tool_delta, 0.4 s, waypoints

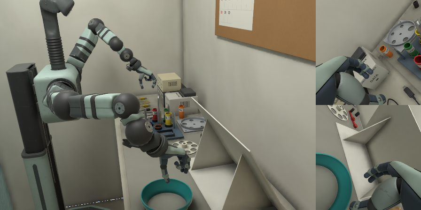R 31 474 690, 14 99 -8, 78 -6 63, 51, tips 13 7 105, 20 71 106, 6 71 105, -8 34 55. L -75 424 1439, 1 100 0, -98 1 -18, 44, tips 12 -11 104, 20 -67 105, 5 -68 105, -8 -34 55. Base. Camera 620, -2 35 94, 100 5 0

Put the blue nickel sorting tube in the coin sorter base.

R462411516506495507501t500500500i500500500m500500500r500500500 L500500500500500500499t500500500i500500500m500500500r500500500
